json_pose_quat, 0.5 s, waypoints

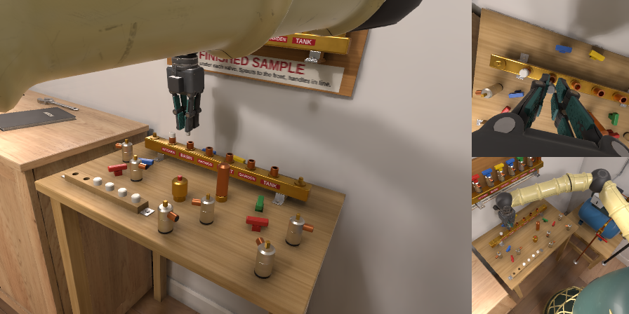R 738 219 894, 11 3 -99, 28 -96 0, 15. Camera 283 -379 1131, 68 61 -40, 70 -71 9
{"arm": {"position": [0.738, 0.219, 0.894], "rotation": [0.008, -0.988, -0.141, -0.056], "gripper": 0.015}}

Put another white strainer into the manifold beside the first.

{"arm": {"position": [0.745, 0.217, 0.883], "rotation": [0.007, -0.988, -0.141, -0.061], "gripper": 0.009}}
